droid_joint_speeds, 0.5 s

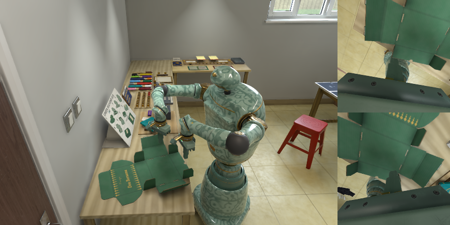R joints 108 18 -90 92 133 -114 81, 499 -45 175, 0 -2 -100, 51 -86 2, 0. L joints 124 37 -107 120 133 -94 106, 423 134 175, 1 0 -100, -3 -100 0, 0. Torso joints 257. Base. Camera 862 958 990, -33 -80 -50, -92 38 0

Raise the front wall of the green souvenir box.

[-0.26, -0.12, 0.10, -0.07, -0.21, -0.05, -0.65, 0.29, 0.07, 0.05, -0.02, 0.42, -0.08, 0.13, 0.30, 1.00, 0.000, 0.000, 0.000, 0.000]
